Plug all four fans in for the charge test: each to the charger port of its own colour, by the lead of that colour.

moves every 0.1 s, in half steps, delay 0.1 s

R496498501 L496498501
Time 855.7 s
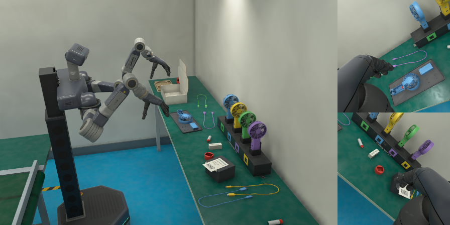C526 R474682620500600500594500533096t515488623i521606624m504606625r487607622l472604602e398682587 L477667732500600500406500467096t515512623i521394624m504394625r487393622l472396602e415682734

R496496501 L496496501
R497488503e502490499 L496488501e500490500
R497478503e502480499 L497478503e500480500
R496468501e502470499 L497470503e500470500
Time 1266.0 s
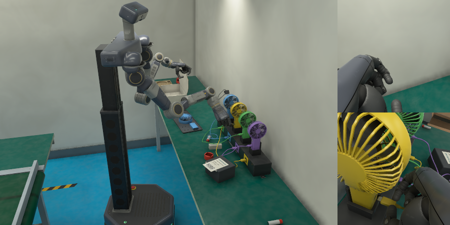C526 R582736687540591507521498402002t519535606i519559607m506545563r490543556l478542551e497694659 L521690791543588482412536469017t517475606i517430608m506456574r490459566l479461560e445712754

hold
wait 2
R499500498
R502500499
R504498499
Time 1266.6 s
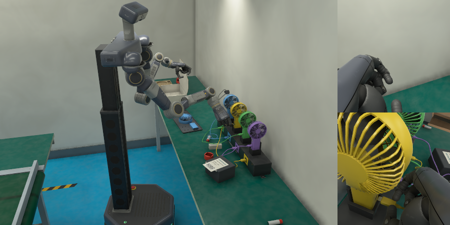C526 R583736687540591507521498402002t519535606i519559607m506545563r490543556l478542551e497693659 L521690791543588482412536469017t517475606i517430608m506456574r490459566l479461560e445712754

R504498499
hold
hold
R500498500
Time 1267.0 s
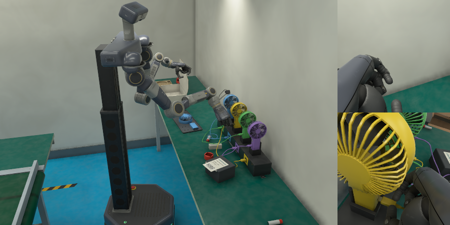C526 R584736687540591507521498402002t519535606i519559607m506545563r490543556l478542551e498693660 L521690791543588482412536469017t517475606i517430608m506456574r490459566l479461560e445712754

hold
hold
Rt501506497
hold
Rt501508497i501492496
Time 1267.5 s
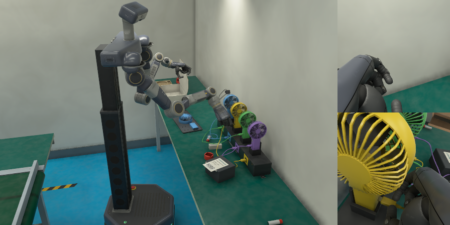C526 R584736688540591507521498402002t519535606i519559607m506545563r490543556l478542551e498693660 L521690791543588482412536469017t517475606i517430608m506456574r490459566l479461560e445712754

Rt501511495i502490494r499500501
R501498498t501517490i503484489m500499501l500500501
hold
R502498499t502519488i503482487
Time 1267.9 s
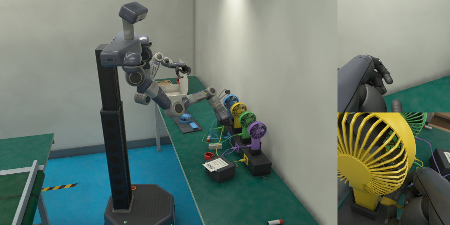C526 R584735687540591507521498402001t519536606i519559607m506545563r490543556l478542551e498693660 L521690791543588482412536469017t517475606i517430608m506456574r490459566l479461560e445712754

Rt503521486i504480485r500500499l500500499
Rt503523485i504479484m500501499
R502500499
Ri505479485
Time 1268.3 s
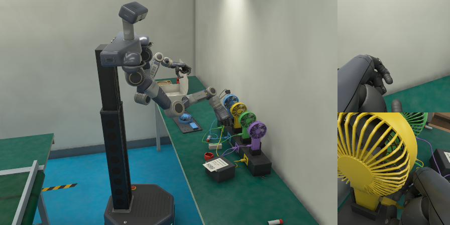C526 R584735688540591507521498402001t519536606i518559607m506545563r490543556l478542551e498692660 L521690791543588482412536469017t517475606i517430608m506456574r490459566l479461560e445712754

hold
hold
R504498499500498500500t503524483i505478483
R506498498t504525482i506477482
